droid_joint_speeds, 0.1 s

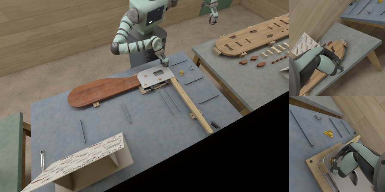R joints 53 70 -39 123 78 -93 86, 512 -236 46, 0 0 -100, 100 5 0, 4, tips 13 26 91, 15 46 92, 5 38 53. L joints 83 111 -68 124 106 -58 45, 466 355 150, 1 0 -100, -98 20 -1, 12, tips 13 -27 104, 18 -52 105, 3 -52 105. Torso joints 192. Base. Camera 1019 -820 845, -42 31 -85, 62 78 -3

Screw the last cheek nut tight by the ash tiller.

[-0.03, 0.03, 0.05, -0.02, 0.05, 0.15, -0.27, 0.95, -0.006, -0.031, 0.011, -0.005, 0.034, 0.011, 0.000, 0.000, 0.000, 0.00, 0.00, 0.00, 0.00, 0.00, 0.00, 0.00, 0.84, 0.000, 0.000, 0.000, 0.000, 0.000, 0.000, 0.000, 0.000, 0.000, 0.000, 0.000, 0.000, 0.00]
